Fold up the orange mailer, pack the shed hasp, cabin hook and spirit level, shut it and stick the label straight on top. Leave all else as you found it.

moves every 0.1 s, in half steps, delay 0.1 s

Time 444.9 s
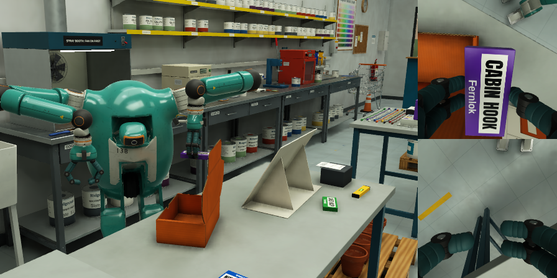C514 R391628607498600500593502537026t500478630i512521631m488521631e319551614 L487603624500600501520499598044t500531645i512470646m488470646e540541676

L488542406
L490544406
L492542407
L493542405
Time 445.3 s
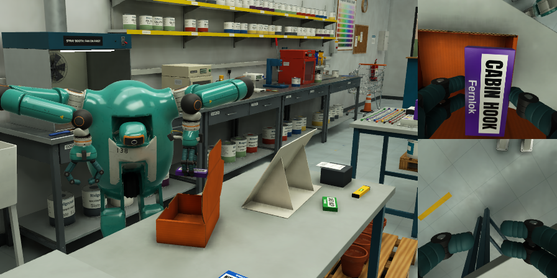C514 R391628607497600500593502537026t500478630i512521631m488521631e319551614 L485613603500600501520499598044t500531645i512470646m488470646e531547661

L492542407e441530441
L497548418
L501558434
L505570460
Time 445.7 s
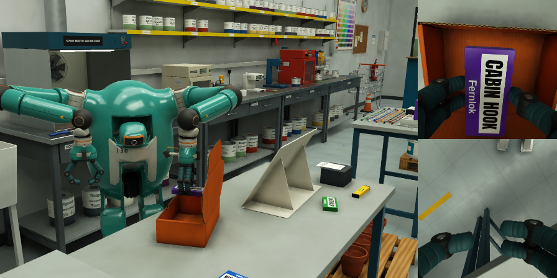C514 R391628607498600500593502537026t500478630i512521631m488521631e319551614 L483623583499600501520499598044t500531645i512470646m488470646e519555648

L505576481
L503578495
L500574500
L500572500e489532495
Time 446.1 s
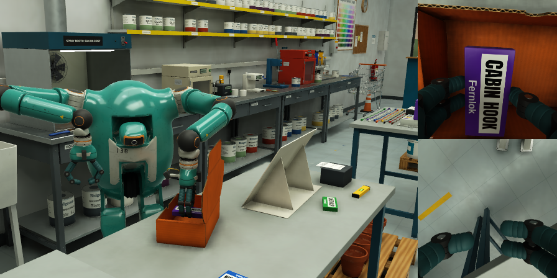C514 R391628607498600500593502537026t500478630i512521631m488521631e319551614 L484639577500600500520500598044t500531645i512470646m488470646e514566644

L500564500e489528495
L500546500
L499534502
L500512500
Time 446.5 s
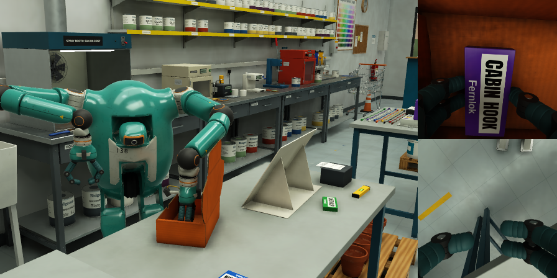C514 R391628607498600500593502537026t500478630i512521631m488521631e319551614 L484653577500600500520500598044t500531645i512470646m488470646e512573643

L499504502
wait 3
L500502500
hold
L500502500
hold
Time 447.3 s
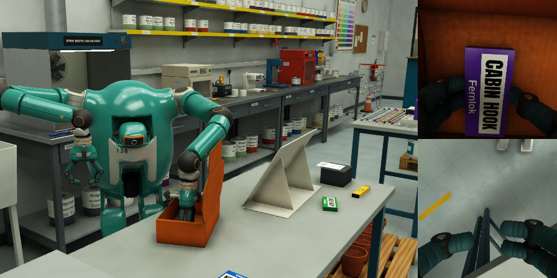C514 R391628607498600500593502537026t500478630i512521631m488521631e319551614 L484655577500600500520500598046t500532646i512469646m488469647e512574643

hold
Lt500493499i500506499m500506499
L500500500t500500501i500500501m500500501
Lt500501500i500498500m500498500
Lt500502500i500497500m500497500
Lt500503499i500496499m500497499
Lt500507500i500494500m500494500
Lt500506500
hold
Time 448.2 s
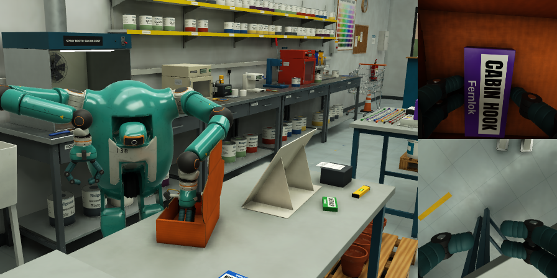C514 R391628607498600500593502537026t500478630i512521631m488521631e319551614 L484655577500600500520500598054t500536645i512465646m488465646e512574643

L500492500
L500458500i500499500m500499500
L500422500
L500404500
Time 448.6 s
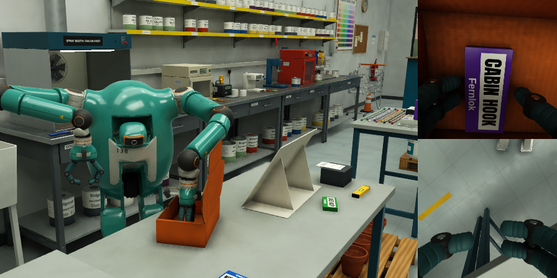C514 R391628607498600500593502537026t500478630i512521631m488521631e319551614 L484649577500600500520500598061t500540646i512462646m488462647e514569644

L501404504
L501408519501496498500e521442516
L502412538501492498500e532438527
L504428563502488501500e545448541
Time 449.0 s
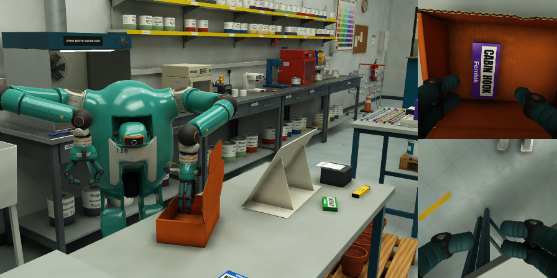C514 R391628607498600500593502537026t500478630i512521631m488521631e319551614 L484630579500600499519500598061t500540646i512461646m488461647e517560646

L505442582502486501500e554456552
L507448589500484500500e553458556
L506454593502482501500e550462559
L508450591502478501500
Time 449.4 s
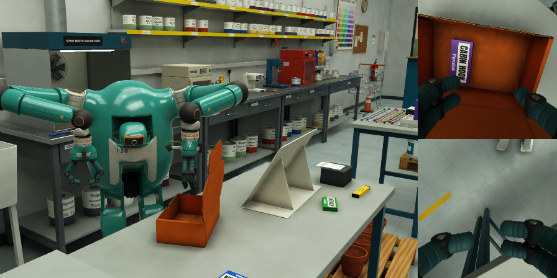C514 R391628607498600500593502537026t500478630i512521631m488521631e319551614 L485616596501600499509501600061t500540646i512461646m488461647e528549657

L515448589502474501500
L525446585502470501500
L534444582502464501500
L542442575502460501500
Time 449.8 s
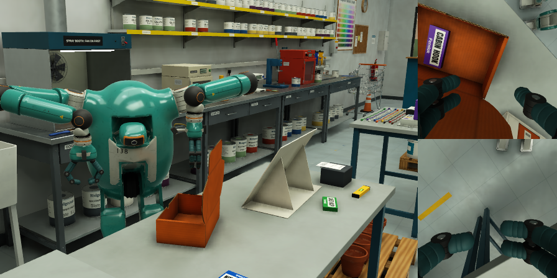C514 R391628607498600500593502537026t500478630i512521631m488521631e319551614 L489605616501600500489501599061t500540646i512461646m488461647e538542672

L548440569502456501500
L552442568502452501500
L555440567500452500500
L553440566501452498500
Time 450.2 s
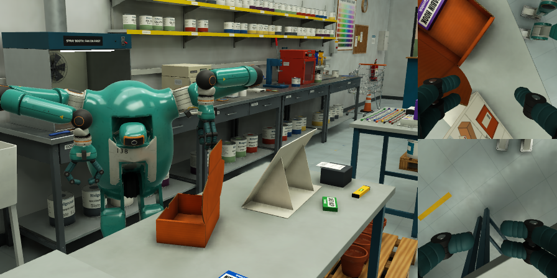C514 R391628607498600500593502537026t500478630i512521631m488521631e319551614 L499592632500600500457500590061t500540646i512461646m488461647e545537691

L549446563502456499500
L529466537502474501500
L510488511
L501500498
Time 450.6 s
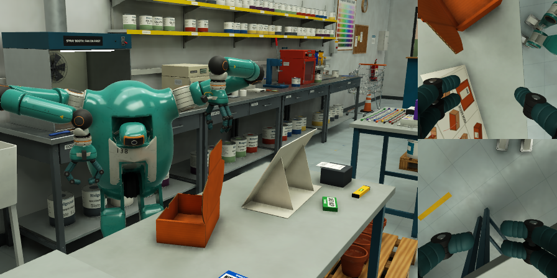C514 R391628607498600500593502537026t500478630i512521631m488521631e319551614 L509581645500600500432500574061t500540646i512461646m488461647e548536707

hold
hold
hold
B500501500
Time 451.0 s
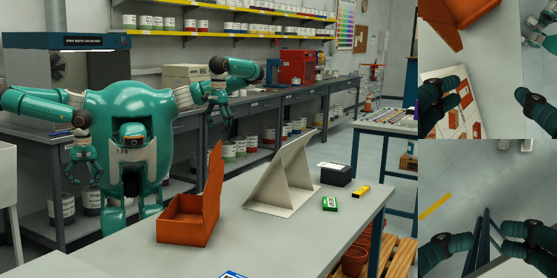C514 R391628607498600500593502537026t500478630i512521631m488521631e319551614 L509581645500600500432500574061t500540646i512461646m488461647e548536707

B499504499
B498508498
L503500503500498500500 B497513497
L503500503 B496517496
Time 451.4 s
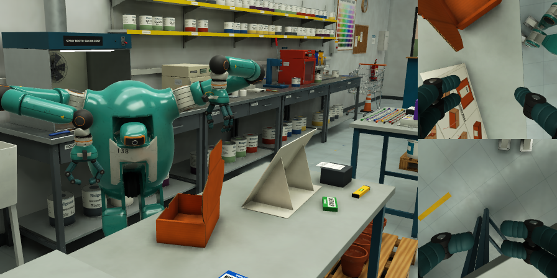C514 R392628608498600500593502537026t500478630i512521631m488521631e320551615 L510581645500600501433500574061t500540646i512461646m488461647e549536707

B495521496
B494524495
B494527494
B493530493
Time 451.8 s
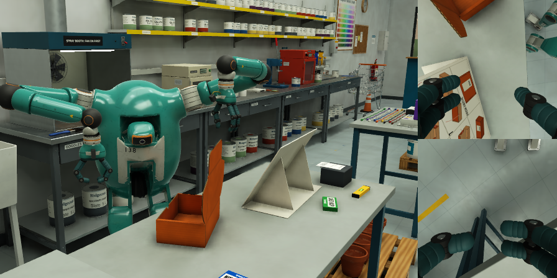C514 R398628612498600500593502536026t500478630i512521631m488521631e327551620 L517581648500600501433500574061t500540646i512461646m488461647e557536710

B492533493
B492534492
B492536492
B491537492
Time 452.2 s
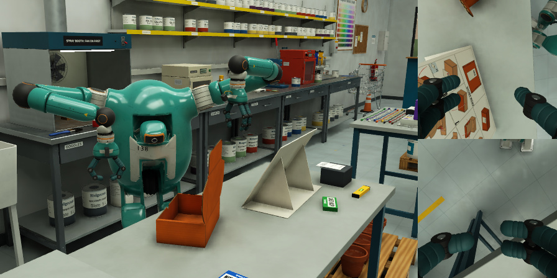C514 R409628620498600500594502534026t500478630i512521631m488521631e338551629 L529581653500600500435500576061t500540646i512461646m488461647e570536713

B491537492
B491537492
B492536492
B492535492
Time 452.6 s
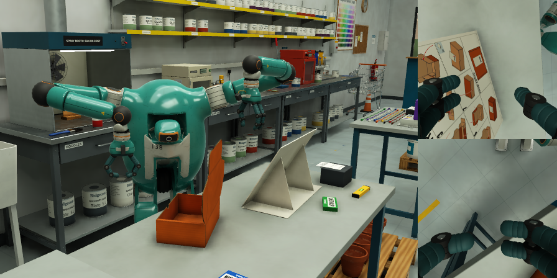C514 R422628628498600500595502531026t500478630i512521631m488521631e351551639 L542581658500600500437500577061t500540646i512461646m488461647e585536717

B492534492
B492532493
L500500500 B493529494
B494526494
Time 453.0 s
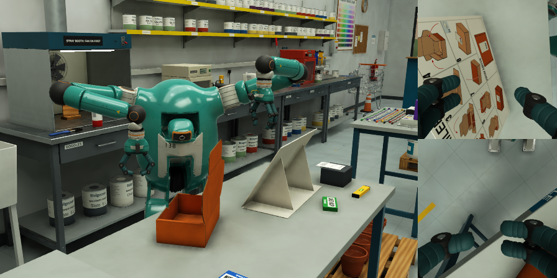C514 R434628635497600500596502529026t500478630i512521631m488521631e363551648 L555581662500600500438500579061t500540646i512461646m488461647e599536720

B495523495
B496520496
B496516496
B497512497
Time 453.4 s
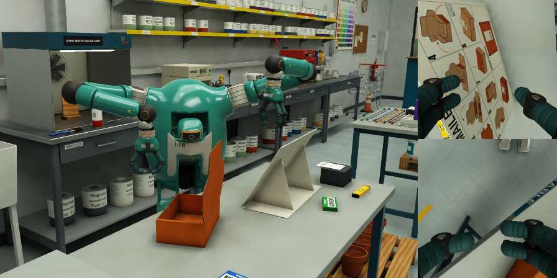C514 R443628639497600500596502528026t500478630i512521631m488521631e372551653 L564581665500600500440500580061t500540646i512461646m488461647e609536722

B498508498
hold
hold
hold
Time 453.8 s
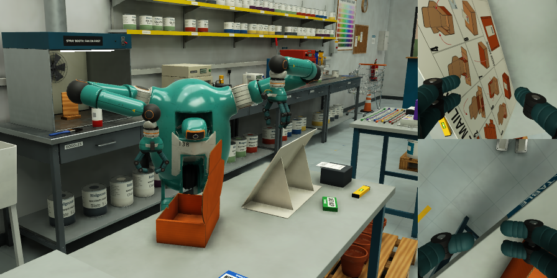C514 R446628641497600500596503527026t500478630i512521631m488521631e375551656 L567581666500600500440500580061t500540646i512461646m488461647e612536723

L541494484500480500500t500507500i500493500m500493500
L585488471500460500500
L602488467500452500500
L603488465498452498500
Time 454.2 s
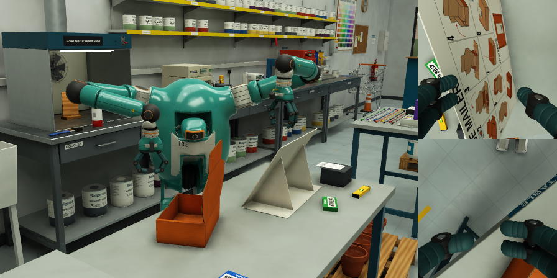C514 R445628641498600500596502527026t500478630i512521631m488521631e375551656 L576579662500600501429499570071t500545646i512457647m488457647e613536725

L599492463498454498500
L595500460500456498500
L594514456500462498500
L590528453498468498500
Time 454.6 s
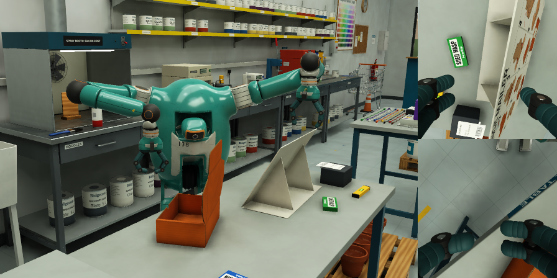C514 R445628641498600500596502527026t500478630i512521631m488521631e375551656 L598578654499600501409499541075t500547646i512455646m488455647e613538724

L578546455498476498500
L563562459500482498500e498510471
L543580468500488498500e499514478
L525590480498494500500e502520486
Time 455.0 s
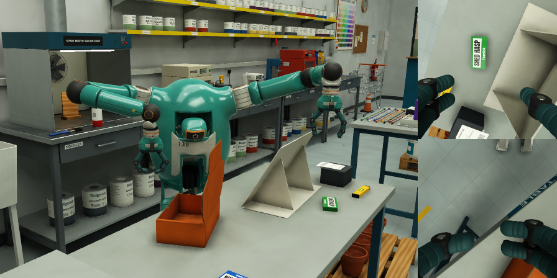C514 R445628641498600500596502527026t500478630i512521631m488521631e375551656 L616588645500600501402499522075t500547646i512455646m488455647e613541718

L511600492498496500500
L502592498
L500600502
L500598500
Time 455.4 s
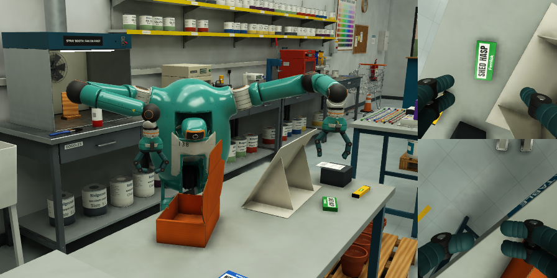C514 R445628641498600500596502527026t500478630i512521631m488521631e375551656 L619608642500600500402500518075t500547646i512455646m488455647e614546716

L498596500
L500588502
L500554502
L500518500
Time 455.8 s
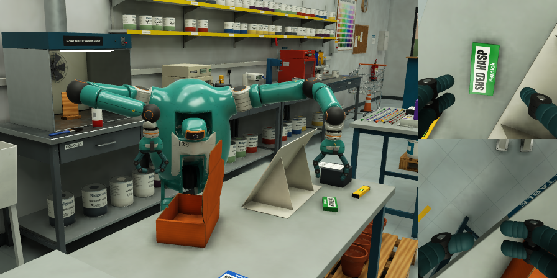C514 R445628641498600500596502527026t500478630i512521631m488521631e375551656 L619629642500600500402500518075t500547646i512455646m488455647e615552714

hold
L500500500
L500506502500502500500
L503536507500504500500e499502496
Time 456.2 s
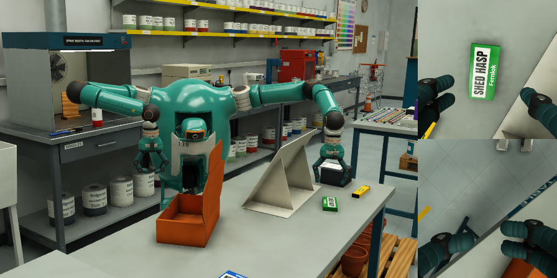C514 R445628641498600500596502527026t500478630i512521631m488521631e375551656 L619632642500600500402500518075t500547646i512455646m488455647e615553713

L509568509500506500500
L507576509500506500500
L505572509500506500500
L504556503
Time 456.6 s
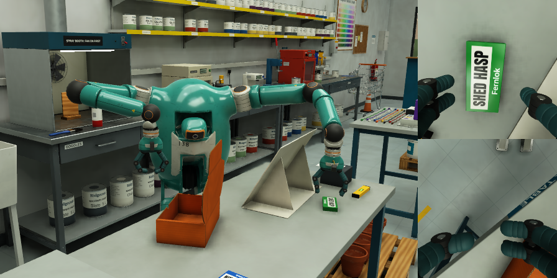C514 R445628641498600500596502527026t500478630i512521631m488521631e375551656 L620646644500600500403500522075t500547646i512455646m488455647e615556712

L500544500
L500532502
L500524500
L500514500
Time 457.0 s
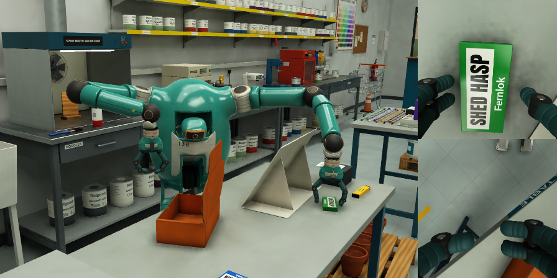C514 R445628641498600500596502527026t500478630i512521631m488521631e375551656 L621655644500600500403500523075t500547646i512455646m488455647e614561710

hold
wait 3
Lt500492500i500509500m500509500
Lt500488500i500512500m500512500
Lt500488500i500512500m500512500
